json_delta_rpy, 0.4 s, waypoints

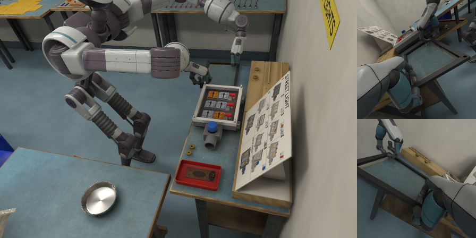R 540 222 801, 9 1 -100, 99 13 9, 1, tips 24 42 133, 27 73 135, 9 54 84. L 674 471 800, 1 -8 -100, -17 98 -8, 2, tips 25 -41 133, 30 -71 134, 9 -54 84. Base. Camera 995 -906 1769, -35 61 -71, 91 39 -12

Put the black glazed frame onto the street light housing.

{"right": {"position": {"x": -0.2, "y": 0.8, "z": 26.0}, "rotation": {"roll": -0.1, "pitch": 0.0, "yaw": 0.1}, "grip": 0.00, "thumb": {"thumb_x": 2.0, "thumb_y": 16.0, "thumb_z": -8.2}, "index": {"index_x": 3.0, "index_y": -15.8, "index_z": -8.2}, "middle": {"middle_x": 0.0, "middle_y": 0.0, "middle_z": -4.5}}, "left": {"position": {"x": -1.4, "y": 0.6, "z": 25.5}, "rotation": {"roll": -0.1, "pitch": 0.0, "yaw": -0.3}, "grip": 0.00, "thumb": {"thumb_x": 1.0, "thumb_y": -15.7, "thumb_z": -7.4}, "index": {"index_x": 0.2, "index_y": 14.6, "index_z": -7.7}, "middle": {"middle_x": 0.0, "middle_y": -0.1, "middle_z": -4.7}}, "base": {"forward": -0.2, "left": 0.0, "turn_left": 0.0}}
